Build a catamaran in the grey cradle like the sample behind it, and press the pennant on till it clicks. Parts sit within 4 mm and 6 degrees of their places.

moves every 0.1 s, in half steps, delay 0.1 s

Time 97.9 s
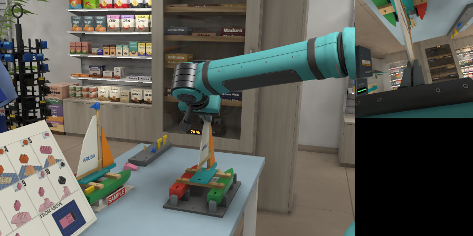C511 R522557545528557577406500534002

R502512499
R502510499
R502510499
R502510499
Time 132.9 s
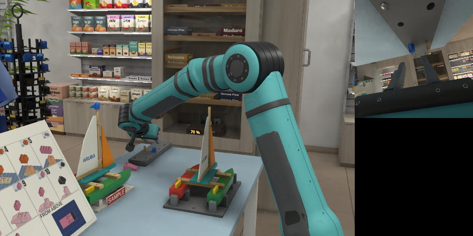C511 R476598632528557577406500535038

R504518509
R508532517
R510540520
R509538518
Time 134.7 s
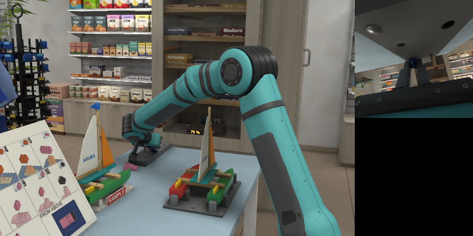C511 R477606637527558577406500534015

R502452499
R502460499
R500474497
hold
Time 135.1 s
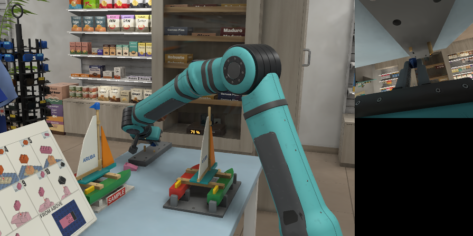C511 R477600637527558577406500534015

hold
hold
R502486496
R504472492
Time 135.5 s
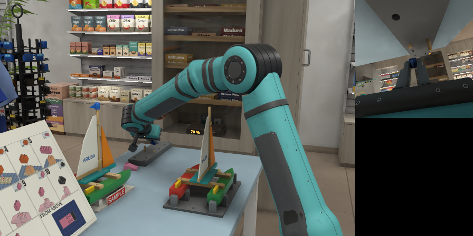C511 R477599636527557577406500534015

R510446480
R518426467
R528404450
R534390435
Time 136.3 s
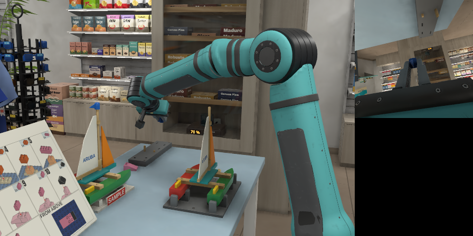C511 R489567615527557578406500533015

R556416394502500499500
R558422390
R560428386
R561432383502502499500
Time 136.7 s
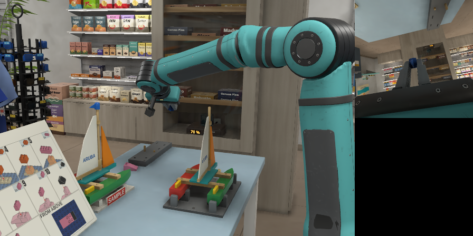C511 R499553595528556578406500533015

R562436382
R562438382502500499500
R563442381
R564444378502500499500
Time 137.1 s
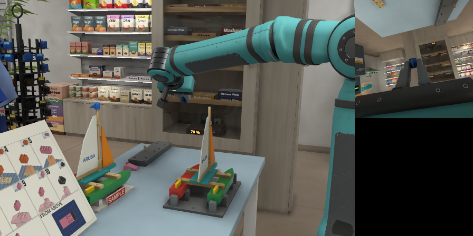C511 R510543574528554579406500533015

R566454377
R564464378
R557484393
R548502410
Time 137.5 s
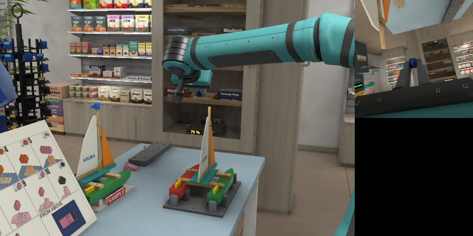C511 R521538554528554580406500533015

R530520443
R515526474
R505520494
hold
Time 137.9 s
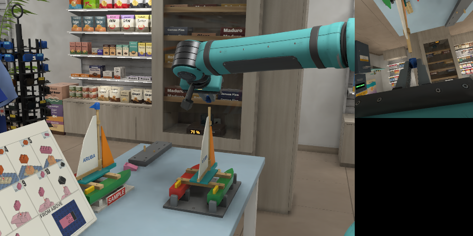C511 R523542549528554579406501534015

hold
hold
R502498499
hold
R502500499
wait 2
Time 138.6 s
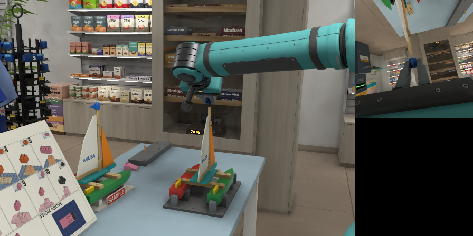C511 R523542548528554579406500534015

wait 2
R502500499
R504504499501498502500
R504506499
R504508499
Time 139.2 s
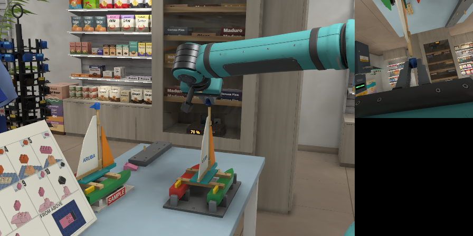C511 R523543548528554580406500533015

R502508499500500500500
R500510500
R502510499
R503510500
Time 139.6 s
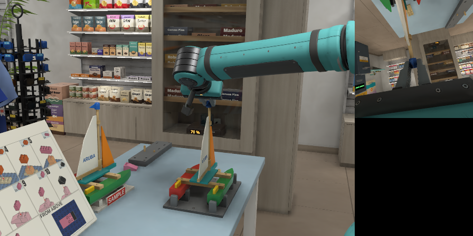C511 R523545549528554580406500533015

R503510500
R503510500
R502506499
hold
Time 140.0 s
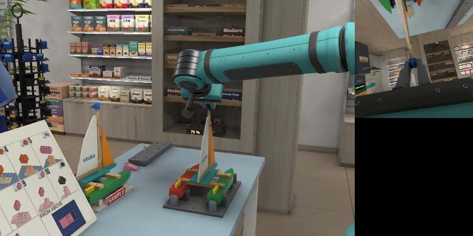C511 R523546549528554580406500533015

R502498499
hold
hold
hold
hold
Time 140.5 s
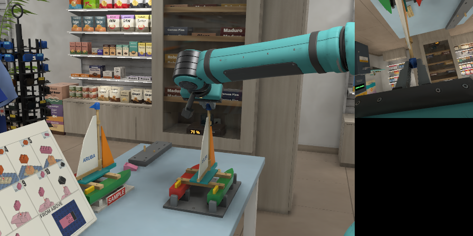C511 R523546549528554580406500533015

hold
R502504499
R502508499
R502510499
R501512502
hold
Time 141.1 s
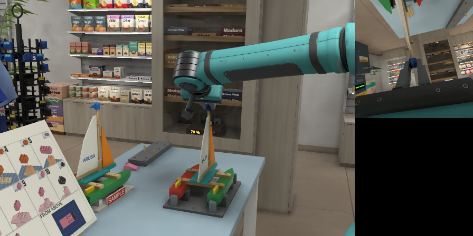C511 R523547548528553580406500533015

R502512503
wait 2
R501508502
R501506502
R501502502
R502500503
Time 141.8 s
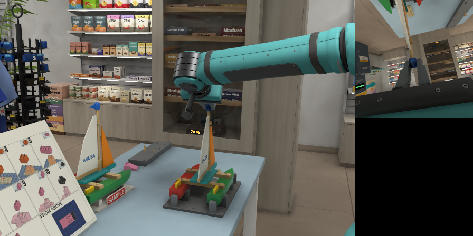C511 R523547548528553580406500533015

hold
R503500500
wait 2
R502498499500500500517
R500498500
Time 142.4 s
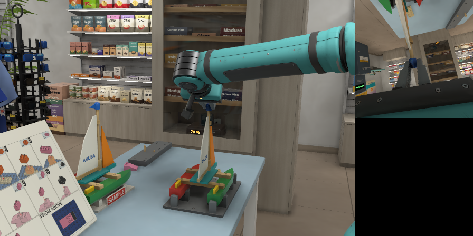C511 R523547549528554580406500533015

hold
hold
hold
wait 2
R501490494
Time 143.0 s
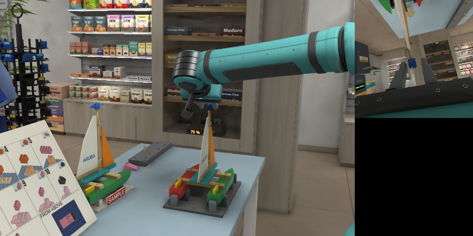C511 R523547549528554580406500533032

R499480488
R495462479
R491448467
R483436443
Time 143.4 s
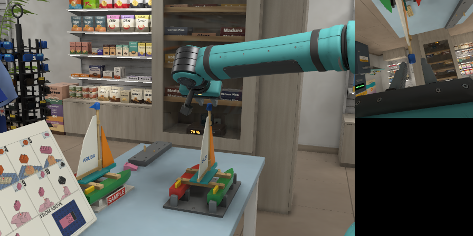C511 R522541546528554580406500533032

R475434422
R473444416
R475458426500500500528
R483472446
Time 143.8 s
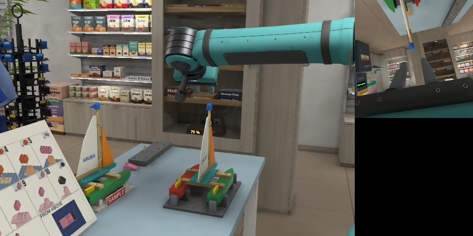C511 R517531531528553580406500533053

R490482465
R496490481
hold
hold
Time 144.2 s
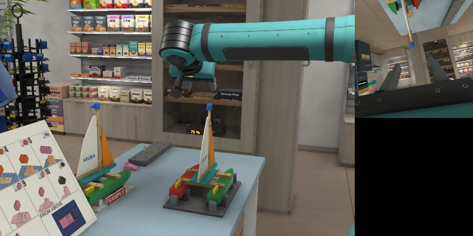C511 R516529527528553580406500533060

hold
hold
hold
hold
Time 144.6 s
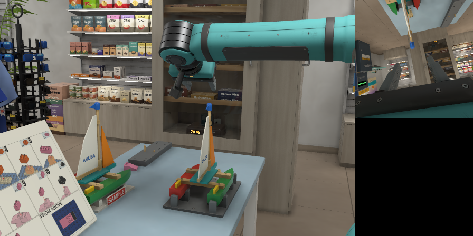C511 R516529527528554580406500533060

hold
hold
hold
hold
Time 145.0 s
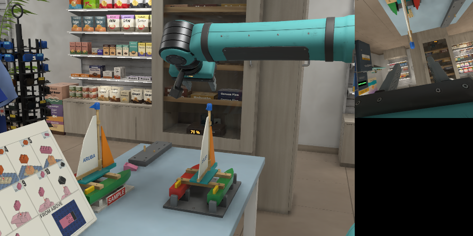C511 R516529527528554580406500533060

done
